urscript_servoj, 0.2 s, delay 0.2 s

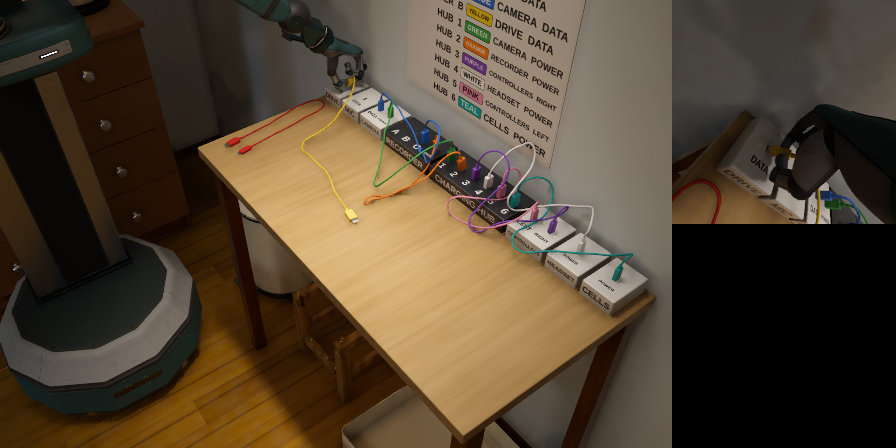R joints -70 80 50 10 -19, 312 718 46, 22 2 -98, 7 100 3, 2, tips 17 34 106, 19 58 108, 7 45 63. Torso joints 699. Base. Camera 1479 -56 897, -63 38 -68, 56 83 -5
servoj([-1.2287, 1.3889, 0.8756, 0.1682, -0.3379])
rq_move(250)
set_thumb([0.017, 0.034, 0.106])
set_index([0.019, 0.058, 0.108])
set_middle([0.007, 0.045, 0.063])
set_torso([0.699])
set_base([0.000, 0.000, 0.0000])

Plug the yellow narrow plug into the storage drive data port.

servoj([-1.2323, 1.3982, 0.8624, 0.1730, -0.3542])
rq_move(254)
set_thumb([0.020, 0.048, 0.099])
set_index([0.022, 0.044, 0.099])
set_middle([0.007, 0.045, 0.064])
set_base([0.000, 0.000, -0.0002])
